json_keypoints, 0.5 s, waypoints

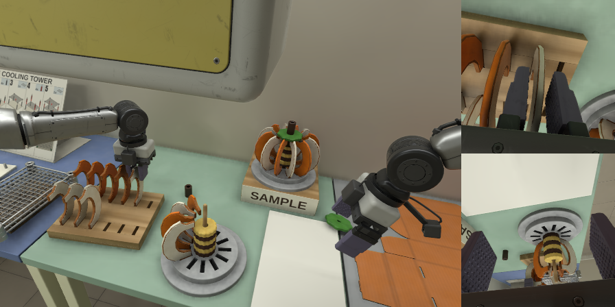R 181 -312 196, 0 34 -94, -100 0 0, 94. L 309 222 113, 0 0 -100, 14 -99 0, 20. Base. Camera -245 -170 577, 84 19 -52, 25 -97 6
{"right": {"points": [180.4, -352.9, 308.7, 237.8, -312.3, 196.0, 124.0, -311.9, 195.7]}, "left": {"points": [308.2, 221.4, 232.8, 311.5, 201.7, 112.8, 306.0, 241.5, 112.9]}, "base": [0.0, 0.0, 0.000]}

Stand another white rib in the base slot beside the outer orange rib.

{"right": {"points": [180.4, -353.0, 308.4, 237.7, -312.4, 195.7, 124.0, -312.0, 195.4]}, "left": {"points": [308.3, 221.4, 232.8, 310.1, 211.6, 112.8, 307.6, 231.6, 112.9]}}
